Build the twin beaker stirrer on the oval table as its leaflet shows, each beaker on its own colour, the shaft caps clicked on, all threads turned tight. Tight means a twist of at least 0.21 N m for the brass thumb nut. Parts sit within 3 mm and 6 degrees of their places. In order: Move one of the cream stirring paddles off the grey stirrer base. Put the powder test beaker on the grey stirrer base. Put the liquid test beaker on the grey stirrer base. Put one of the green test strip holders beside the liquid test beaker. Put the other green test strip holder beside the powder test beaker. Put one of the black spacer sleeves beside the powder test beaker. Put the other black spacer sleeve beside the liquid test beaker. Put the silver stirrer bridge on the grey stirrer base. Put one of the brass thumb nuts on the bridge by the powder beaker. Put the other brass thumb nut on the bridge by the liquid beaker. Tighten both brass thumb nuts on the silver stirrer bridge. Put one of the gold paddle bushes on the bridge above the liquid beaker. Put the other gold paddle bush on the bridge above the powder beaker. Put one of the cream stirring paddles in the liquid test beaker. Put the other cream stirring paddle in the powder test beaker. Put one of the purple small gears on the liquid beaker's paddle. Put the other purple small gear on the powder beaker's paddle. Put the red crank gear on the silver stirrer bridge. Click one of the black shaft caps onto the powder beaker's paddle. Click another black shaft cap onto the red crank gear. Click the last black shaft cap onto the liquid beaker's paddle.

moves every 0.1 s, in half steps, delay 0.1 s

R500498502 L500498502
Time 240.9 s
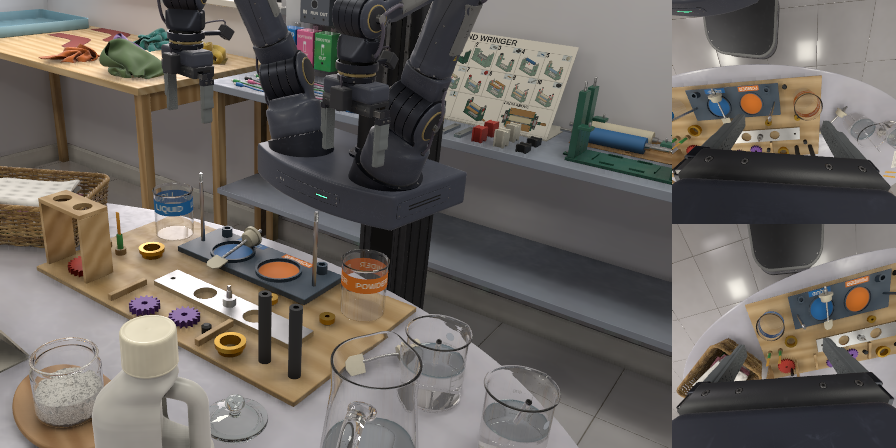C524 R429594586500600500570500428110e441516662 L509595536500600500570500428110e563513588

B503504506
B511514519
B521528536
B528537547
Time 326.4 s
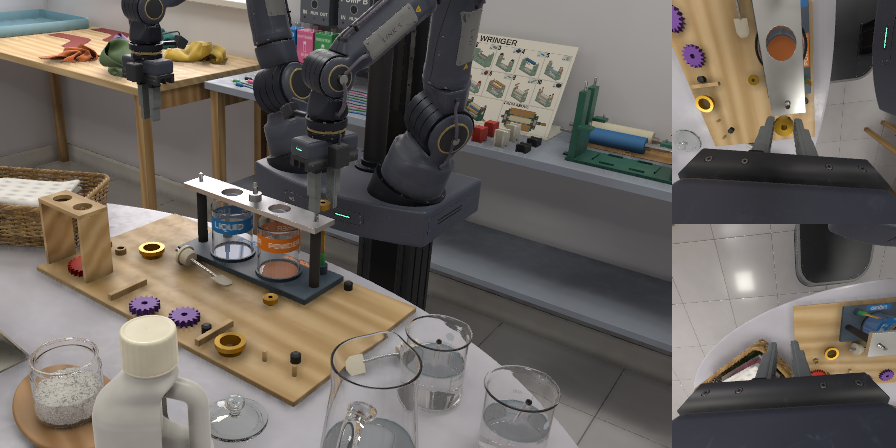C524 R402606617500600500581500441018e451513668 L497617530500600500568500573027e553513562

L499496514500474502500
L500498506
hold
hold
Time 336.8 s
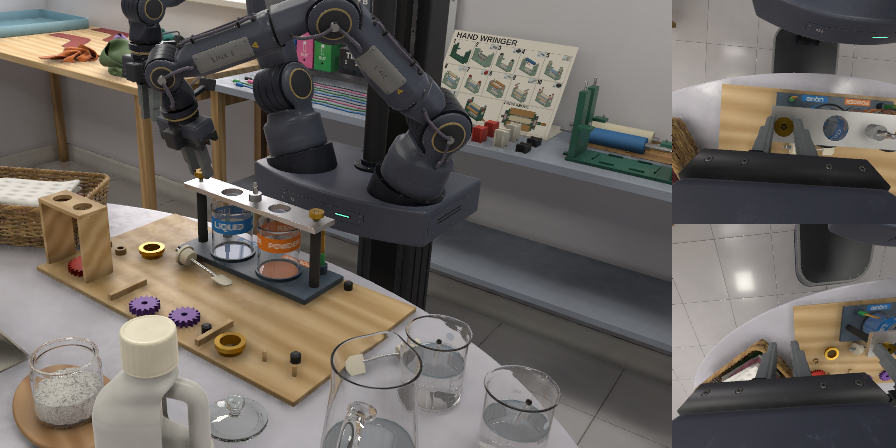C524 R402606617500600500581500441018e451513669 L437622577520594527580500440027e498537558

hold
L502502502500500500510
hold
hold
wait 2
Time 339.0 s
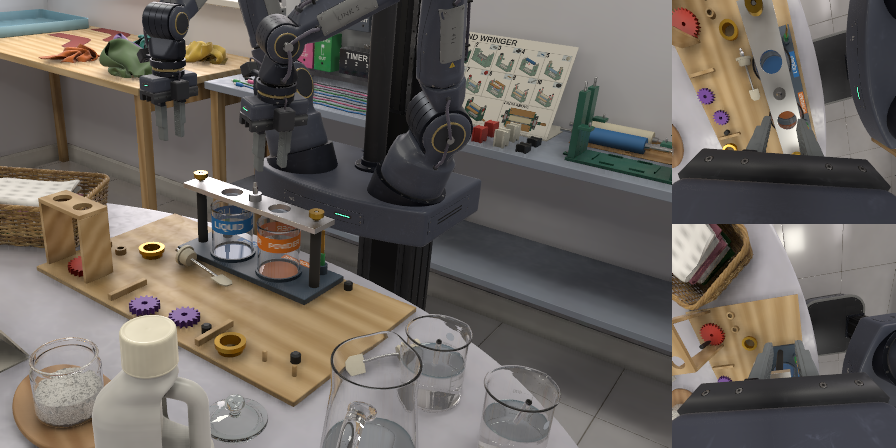C524 R418610598500600500559500581030e445513661 L474607548493599510580500561037e545513564

R528506468500424500500 L578534444491430489500
R528508468500424500503 L569534451493438490500
R528508468500422500500 L555528462495452490500
R528506468498422500500 L536518475498468494500
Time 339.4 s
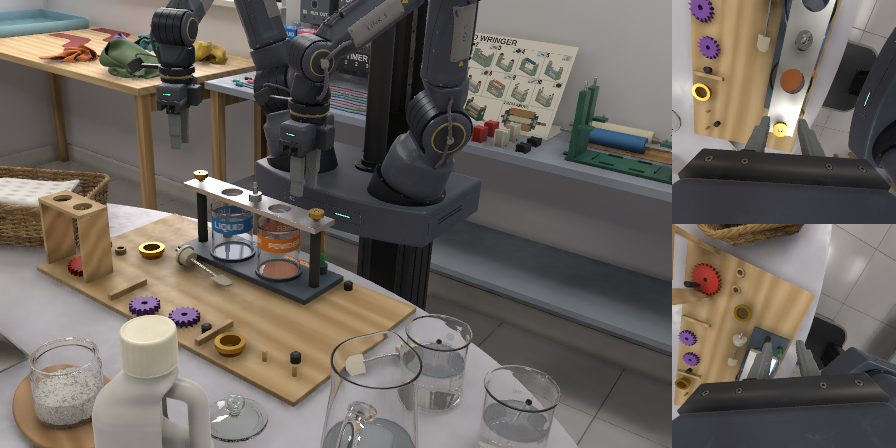C524 R424612590500600500500500600033e442514655 L491614535498600501537500593040e550512565

R528506468498422500500 L517508489
R528506470500424500504
R528506470500422500500
R526506468500422500500
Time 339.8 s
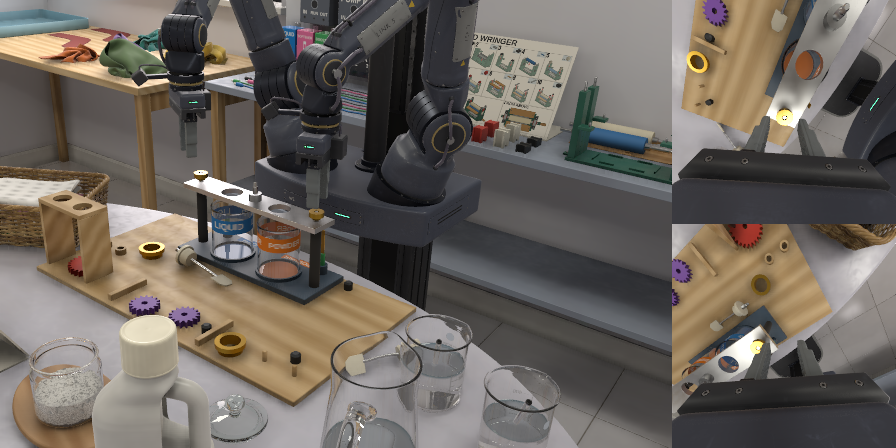C524 R430614584500600500447500585037e440515649 L495616533500600500528500596040e550512565

R526506468500424500500
R524506472500432500500
R521504478498446500500
R515502485498462500503
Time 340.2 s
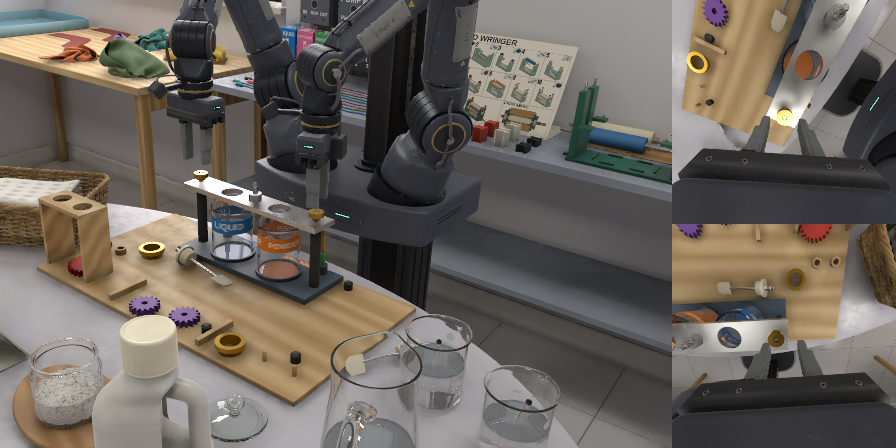C524 R435615577500600500412500547037e437516644 L495616533500600500528500596040e550512565

hold
R502500500500496500500
hold
hold
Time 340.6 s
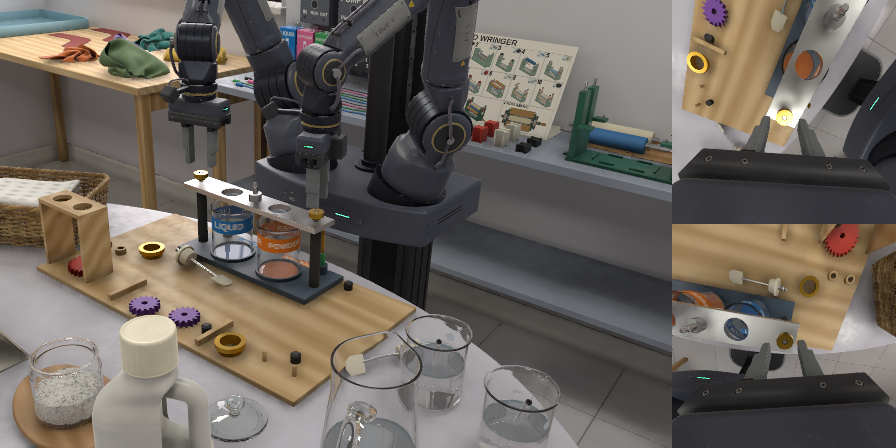C524 R436616576500600500407500536040e437516643 L495616533500600500528500596040e550512565

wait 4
L500500502
hold
hold
hold
R500514502 L502512504
R500528502 L502528504498498500500
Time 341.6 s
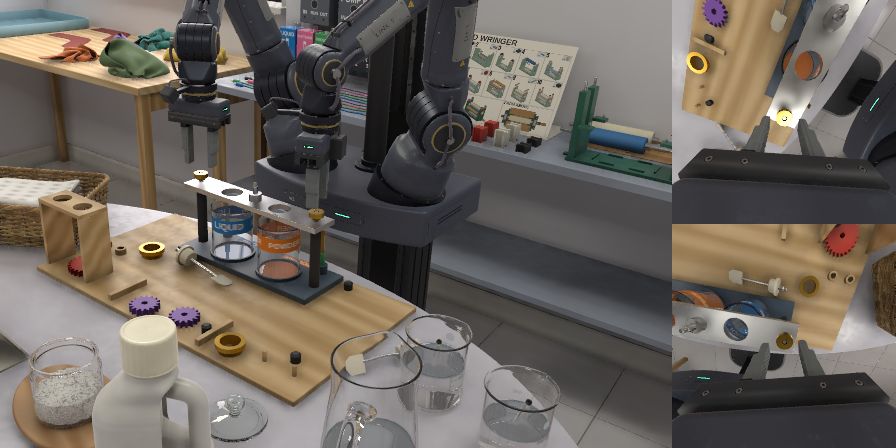C524 R436617576500600500407500536040e436516643 L494617533500600500528500596040e549512565

R500534502 L502534502
R500532502 L502530500
R502520502 L502518502
L502506502500500500500
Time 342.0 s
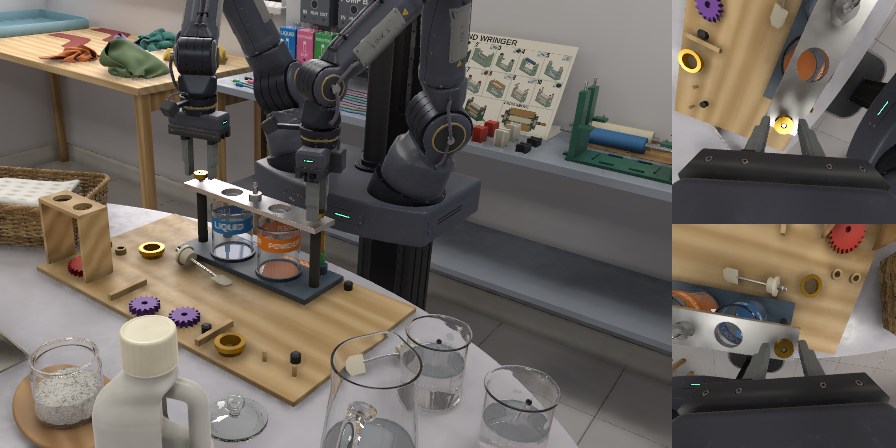C524 R436623576500600500407500536040e435518639 L495623533500600500528500596040e546513564

hold
R500498502500500500460 L500498502500500500460
L500500502
hold
hold
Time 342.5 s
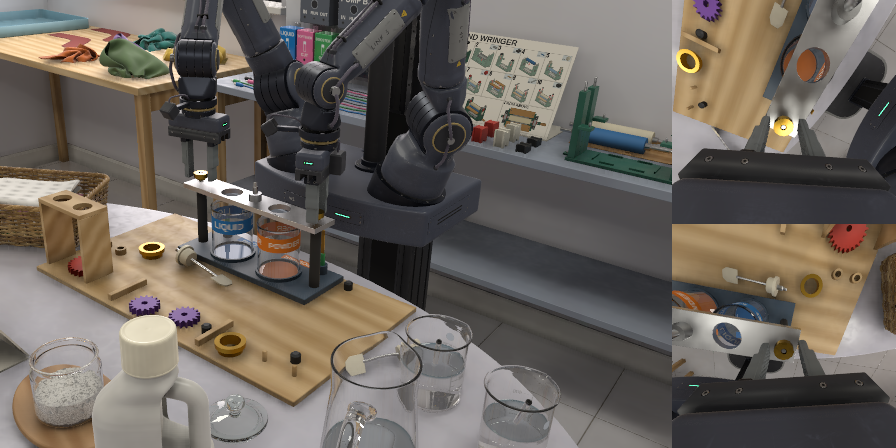C524 R436623576500600500407500536040e434518639 L495623533500600500527500596040e545513564

hold
hold
hold
hold
R502498502500548500500 L502498502500548500500
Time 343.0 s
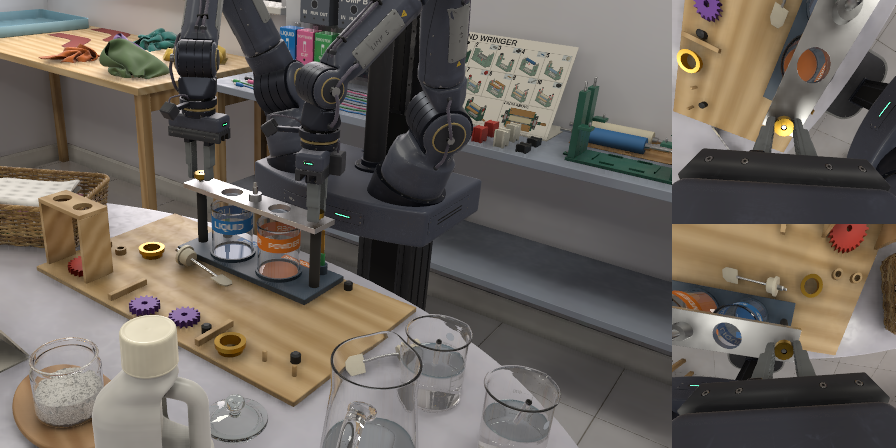C524 R436623576500600500407500536025e434518639 L495623533500600500527501596025e545513564

R502500502500594500500 L502498502500594498500
R502500500500616500500 L502498502500616498500
R502500500500618500500 L502498502500618500500
R502500502500616500500 L502498502502616500500
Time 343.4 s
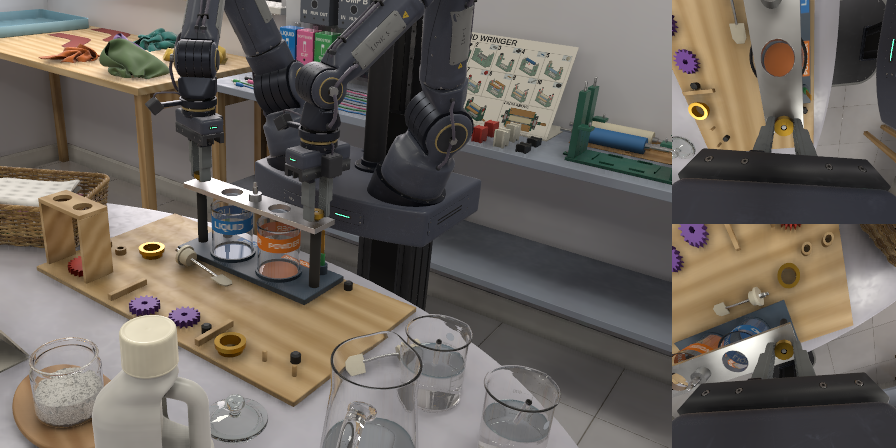C524 R436623576500600500446500584025e436517638 L495623533500600499579500561025e547513561

R502500502500620500500 L502498502500618498500
R502500502500616500500 L502498502500616498500
R502500502500616500500 L502498502500616498500
R502500502500616500500 L502498502500616498500
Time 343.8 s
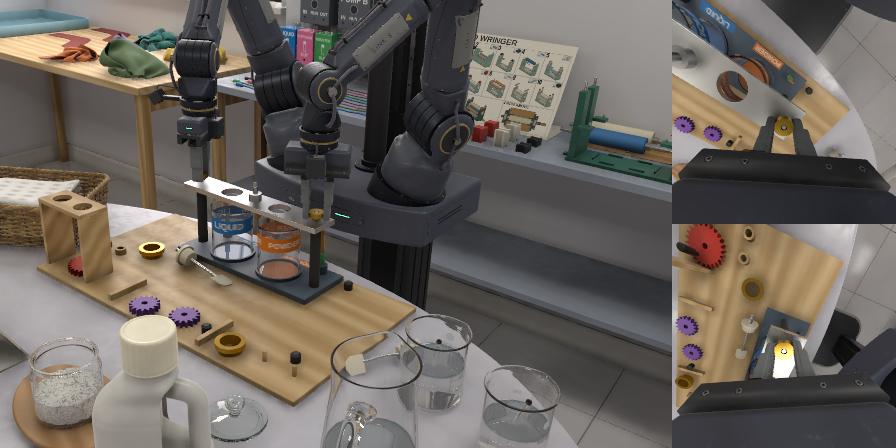C524 R436623576500600500538500592025e440515637 L495623533500600499596500470025e551515557

R502500502500616500500 L502500502500616498500
R502500500500618500500 L502500502500618498500
R502500500500616500500 L502500502500618498500
R502500500500618500500 L502500502500618498500
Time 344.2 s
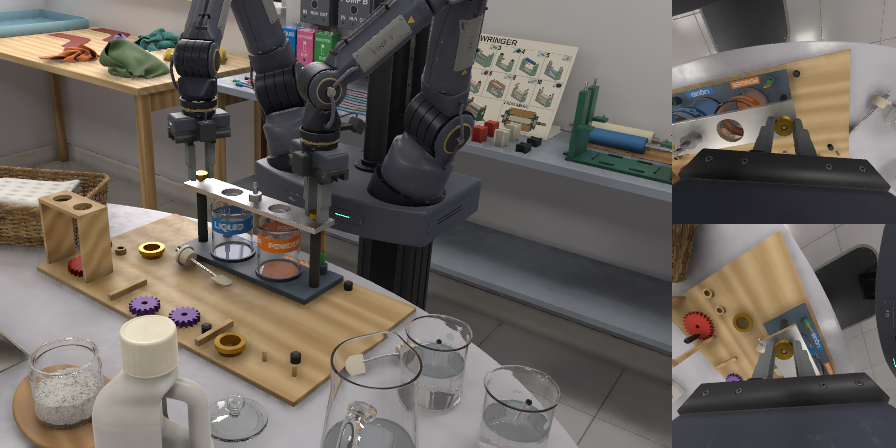C524 R436623576500600500590500543025e443514636 L495623533500600500551500414025e552516555

R502500502500618500500 L500500502500618498500
R502500502500620500500 L500500502500620500500
R502500502500618500500 L500500502500618500500
R502500500500616500500e527494486 L500500502500616500500
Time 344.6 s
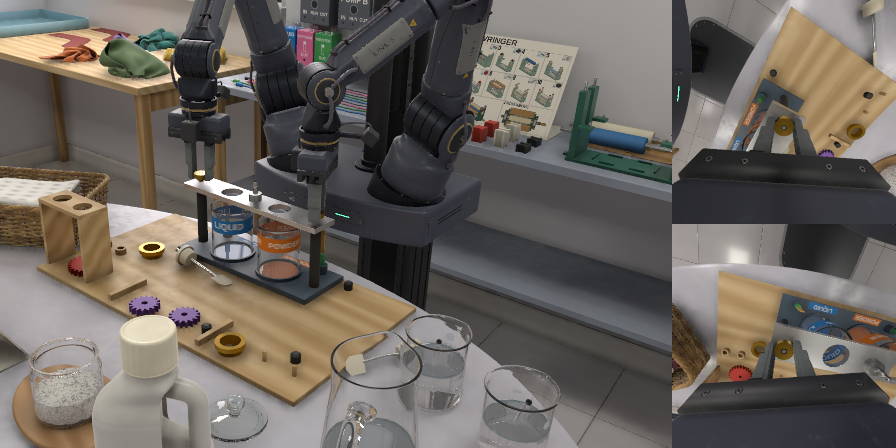C524 R436623576500600500588500452025e448513634 L495623533500600500460500408025e555517551

R502500500500618500500 L502500502500618500500
R502500500500616500500 L502500502500616500500
R502500502500618500500 L502500502500618498500
R502500502500618500500 L502500504500618498500
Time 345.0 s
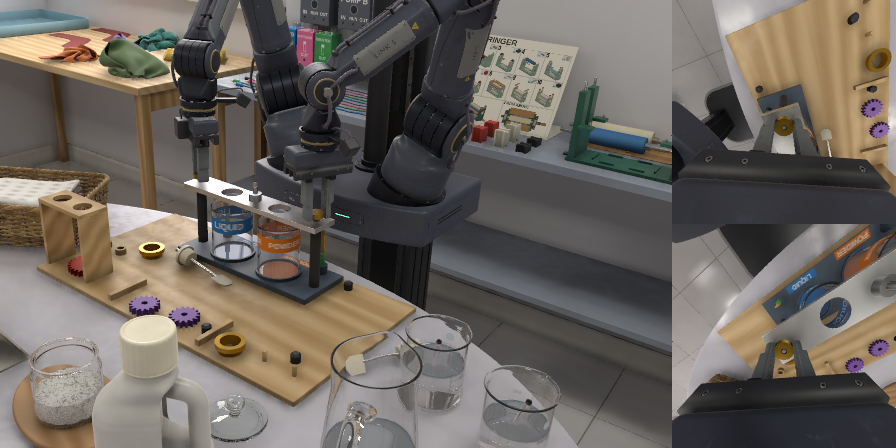C524 R436623576500600500522500402025e453512632 L495623533500600500405500469025e557519548

R502500502500618500500 L502500504500618500500
R502500502500618500500 L502500504500618500500
R502500502500618500500 L502500504500618498500
R502500502500616500500 L502500502500616498500
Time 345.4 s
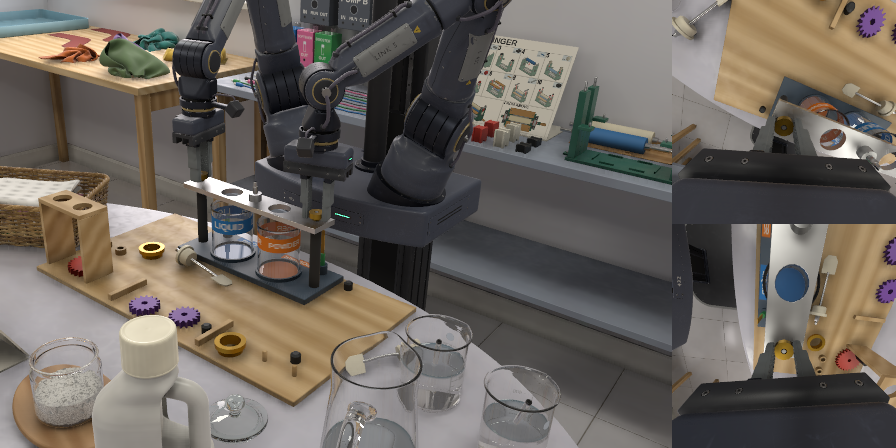C524 R436623576500600500451500413025e458512630 L495623533500600499409500541025e559521546

R502500502500612500500 L502500502500612498500
R502500500500572500500 L502500502500572500500
hold
L502500502500504498500
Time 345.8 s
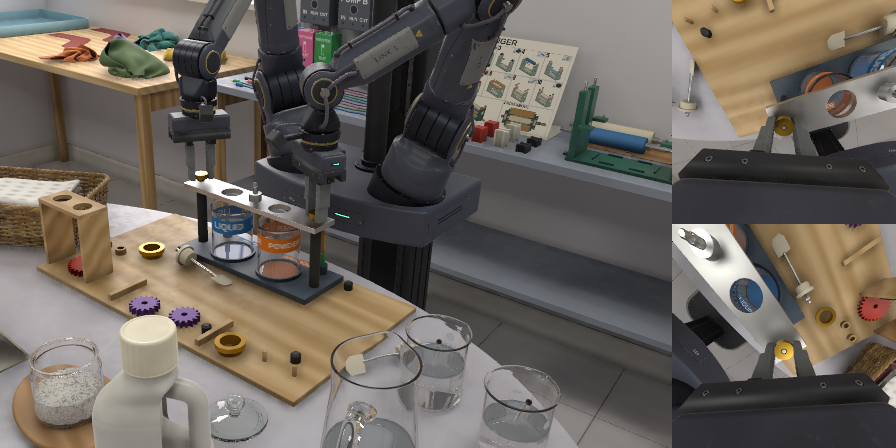C524 R436623576500600500408500460025e465512626 L495623533500600499452500588025e560523543

hold
hold
R502500502500500500511 L502500502500500500511
hold
hold
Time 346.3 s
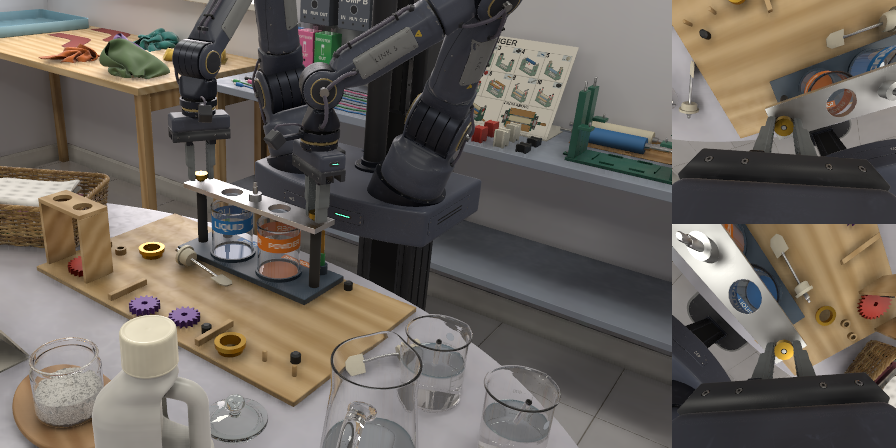C524 R436623576500600500408500460026e465512626 L495623533500600499452500588025e560523543

hold
hold
hold
R498500500500492500500 L500498502500492500500
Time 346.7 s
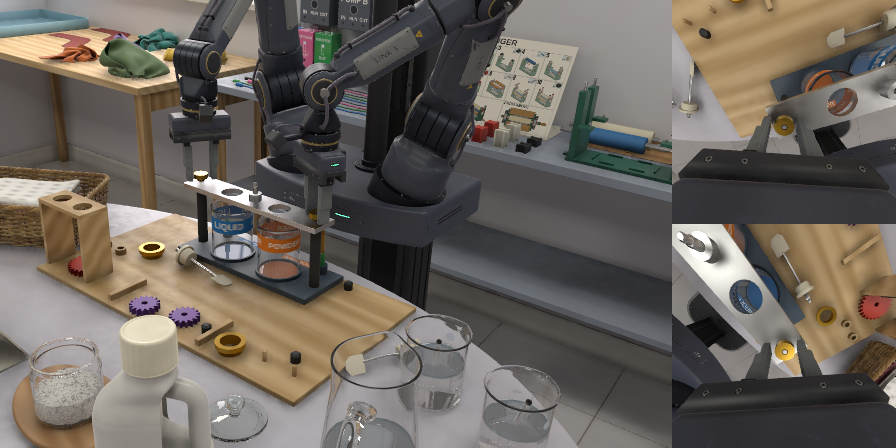C524 R436623576500600500408500460036e465512626 L495624533500600500452500588036e560523542

R500500500500452500500 L500498502500452500500
R500500502500410500500 L500498502500410500500
R500498504500388500500 L498498502500388500500
R500498502500382500500 L500498502500382500500
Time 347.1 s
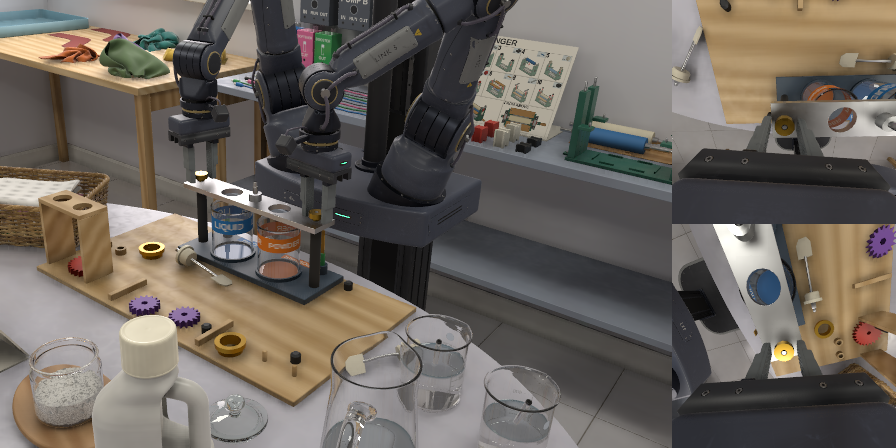C524 R436624576500600500433500426036e461512628 L495624533500600500420500560036e559522544

R500498502500382498500 L500498502498382500500
R500498502500384498500 L500498502498384500500
R500498502498382500500 L500500502498382500500
R502500502498382500500 L500500502500382502500
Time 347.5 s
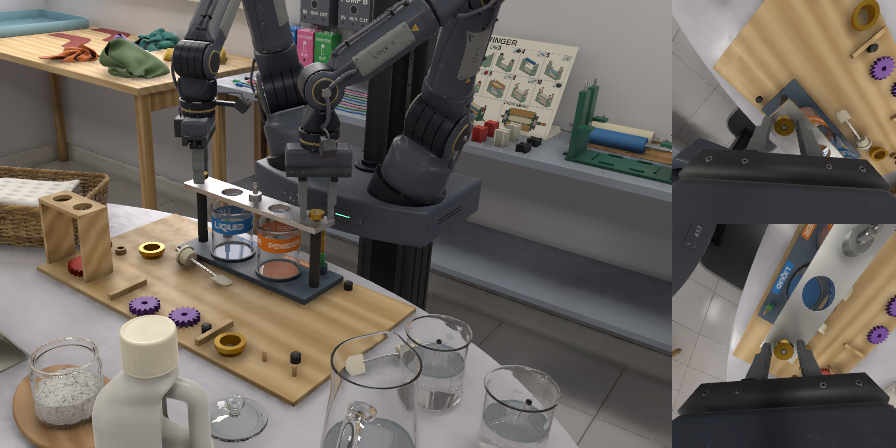C524 R436623576500600500522500402036e452512632 L495624533500600500405500469036e556519548

R502500502500382500500 L502498502500382502500
R500498502500384500500 L502498502500384500500
R500498502500384500500 L500498502500384500500
R500498502500382500500 L500498502500382500500
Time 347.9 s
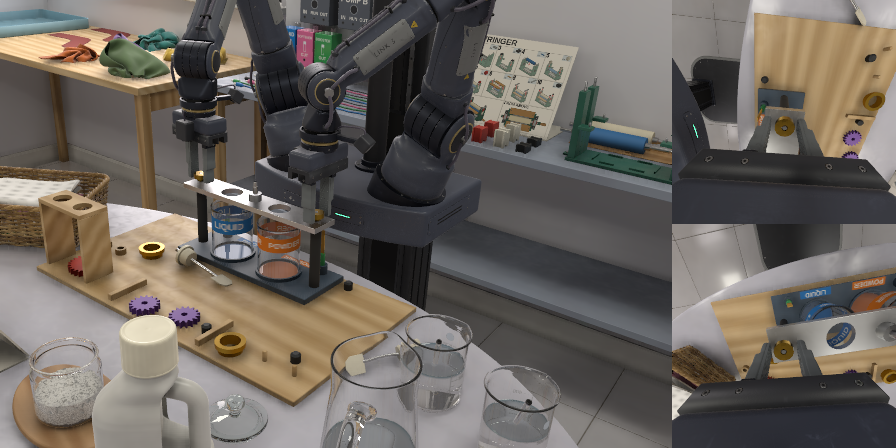C524 R436623576500600500588500452036e447513634 L495624533500600500460500408036e554517551

R502500500500382500500 L500498500500382500500
R502500500500382500500e486504503 L500500502500382500500
R500500502500382500500 L502500502500382500500
R500498502500384500500 L502500502500384500500
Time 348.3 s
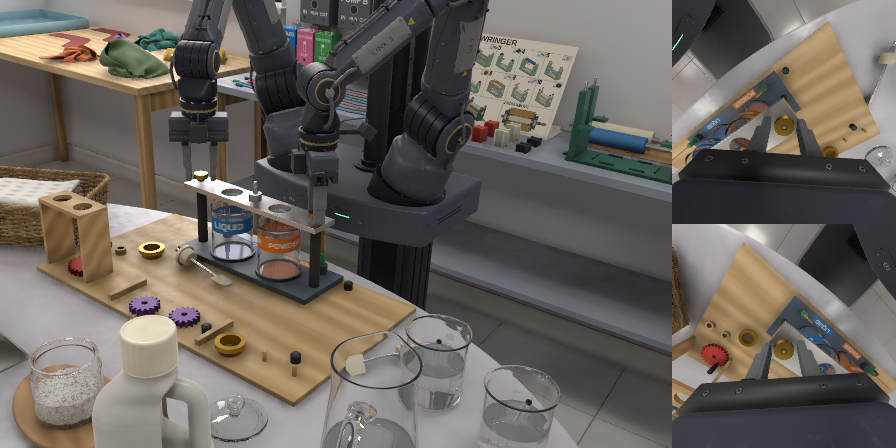C524 R436624576500600500594500533036e444514635 L495624533500600500542500409036e552516554

R500498502500382500500 L500498500500382500500
R502498502498382500500 L500498502500382500500
R502498502498382500500 L502498502498382500500
R502500502500382500500 L502500502498382500500
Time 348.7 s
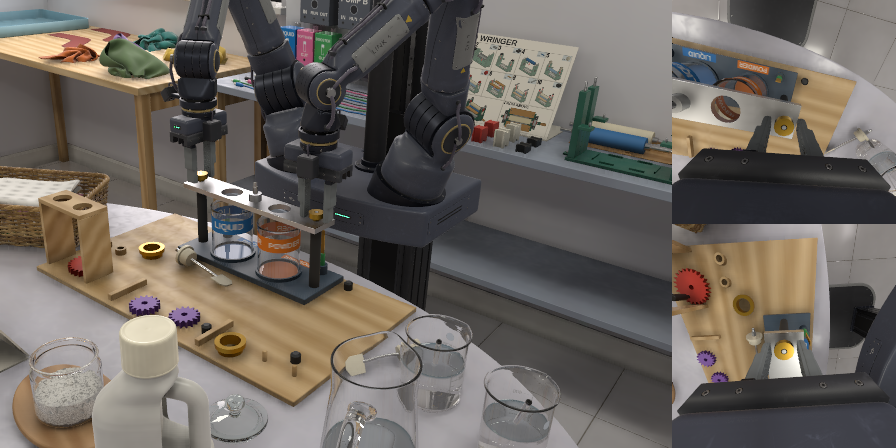C524 R436623576500600500538500593036e440515637 L495623533500600500596499471036e550515557

R500500500500382500500 L500500502500382500500
R500500500500384500500 L500500502500384502500
R500498502500382500500 L502498502498382502500
R502498502500380500500 L502498502500380500500e491496511
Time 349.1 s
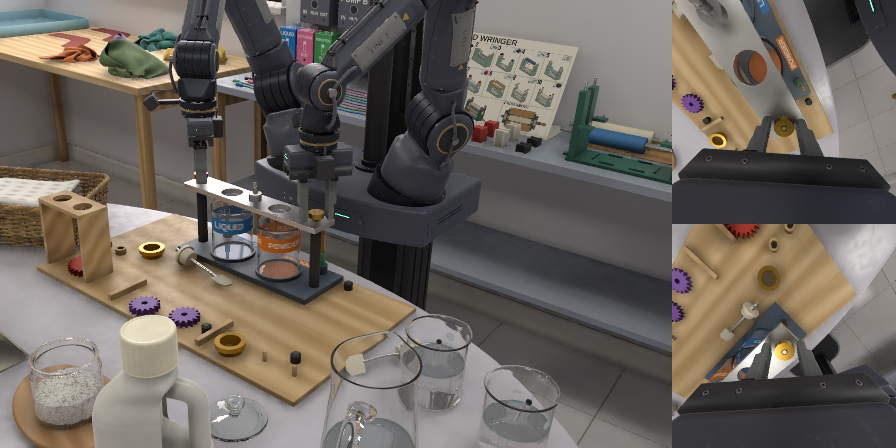C524 R436623576500600500455500589036e436517638 L495624533500600499585500553036e547513561

R502498502498384500500 L500498500500384500500
R500500500498390500464 L500498500500390500464
R500500502500430500500 L502498502498430500500
L502500502
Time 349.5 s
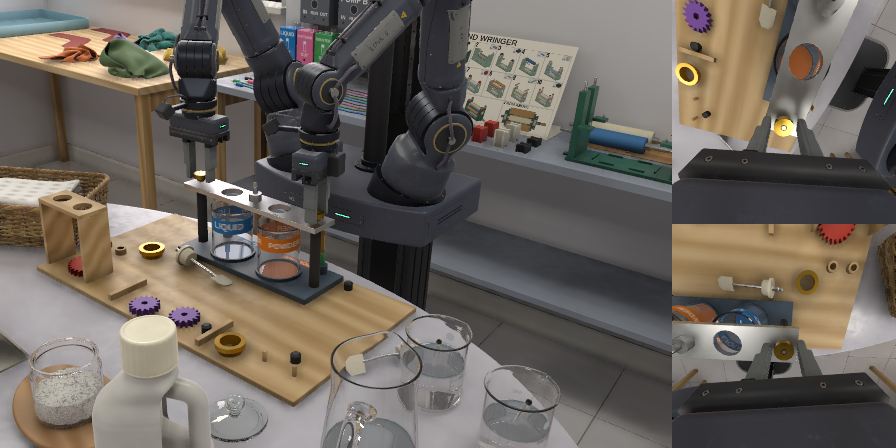C524 R436624576500600500408500538036e433518639 L495623533500600500529500596028e545513563

R502498502500496500500 L502500502500496500500
hold
hold
R502498502500508500500 L502500502500508500500
